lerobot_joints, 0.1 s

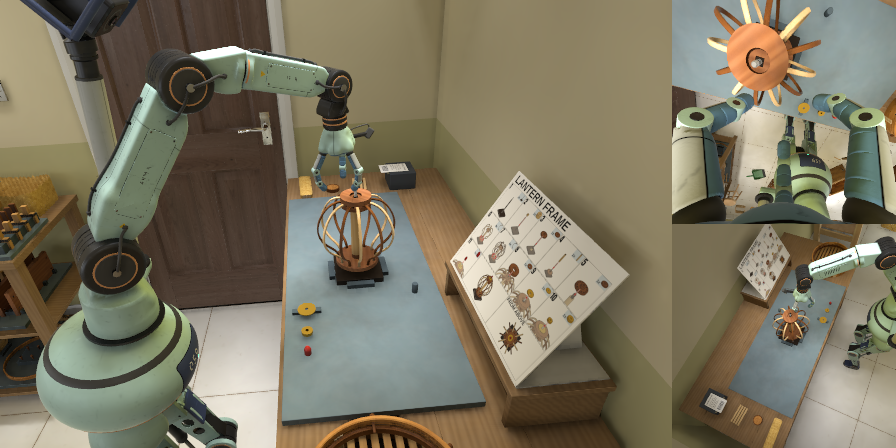R joints -31 24 79 -4 70 135, 478 276 347, 4 1 -100, -23 -97 -2, 75, tips 0 -46 147, 39 22 147, -39 22 147. Torso joints 307. Base. Camera 408 -765 851, 4 85 -52, 100 -8 -5
{"j1.pos": -30.9, "j2.pos": 23.9, "j3.pos": 79.0, "j4.pos": -3.5, "j5.pos": 70.1, "j6.pos": 135.4, "grip.pos": 53, "thumb_x.pos": 0.0, "thumb_y.pos": -46.4, "thumb_z.pos": 146.7, "index_x.pos": 38.7, "index_y.pos": 22.3, "index_z.pos": 146.7, "middle_x.pos": -39.1, "middle_y.pos": 22.4, "middle_z.pos": 146.7, "t1.pos": 307.1, "forward.pos": 0.0, "left.pos": 0.0, "turn_left.pos": 0.0}

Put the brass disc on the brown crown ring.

{"j1.pos": -29.5, "j2.pos": 15.2, "j3.pos": 92.1, "j4.pos": -4.1, "j5.pos": 64.1, "j6.pos": 133.0, "grip.pos": 48, "thumb_x.pos": 0.0, "thumb_y.pos": -43.4, "thumb_z.pos": 146.7, "index_x.pos": 34.7, "index_y.pos": 20.3, "index_z.pos": 145.7, "middle_x.pos": -35.1, "middle_y.pos": 20.3, "middle_z.pos": 145.7, "t1.pos": 307.1, "forward.pos": 0.0, "left.pos": 0.0, "turn_left.pos": 0.0}
